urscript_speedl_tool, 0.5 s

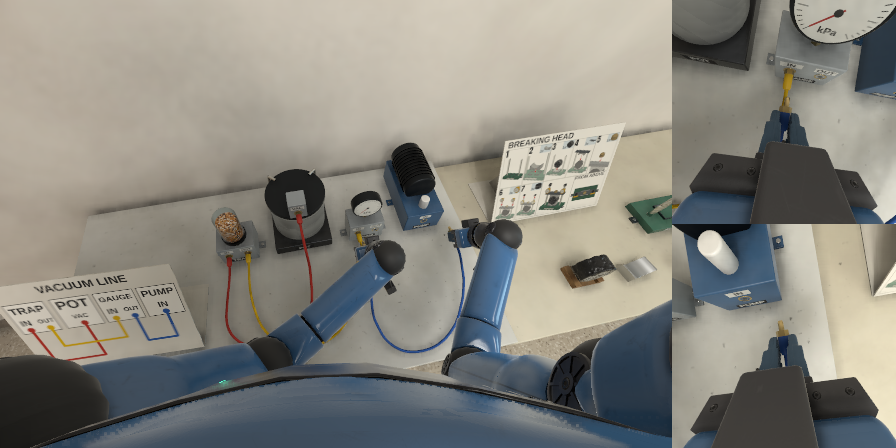R 356 809 438, -10 88 47, 98 0 20, 14. L 88 799 382, -10 87 48, 98 0 20, 14. Base. Camera 897, 0 86 51, 100 0 0

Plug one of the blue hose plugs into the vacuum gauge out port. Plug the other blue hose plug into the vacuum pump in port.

speedl(in_tool([0.001, 0.000, 0.000, 0.00, 0.00, 0.00]), a=5) # right
rq_move(255) # right
speedl(in_tool([-0.008, 0.001, 0.016, 0.00, 0.00, 0.00]), a=5) # left
rq_move(255) # left
set_base([0.000, 0.000, 0.000])
